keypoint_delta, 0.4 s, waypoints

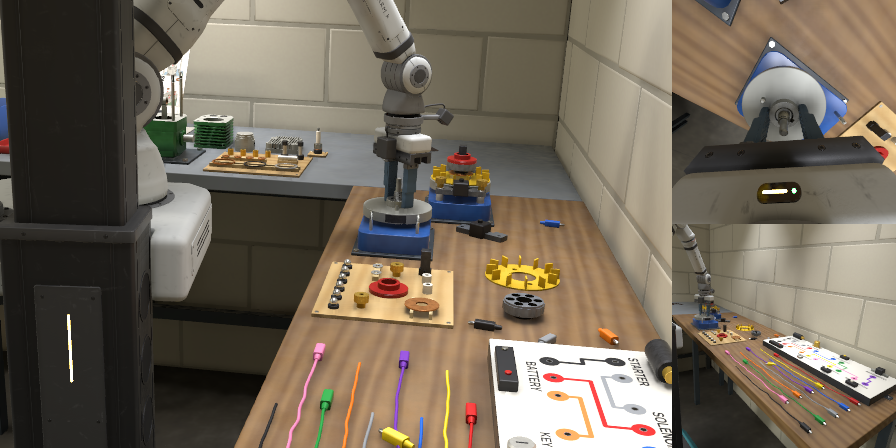R 129 400 1534, 0 100 0, 54 0 -84, 41. Base. Camera 473, 1 28 96, 100 -4 0

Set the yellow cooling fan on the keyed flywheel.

R500500500492500513508500488 B500500500
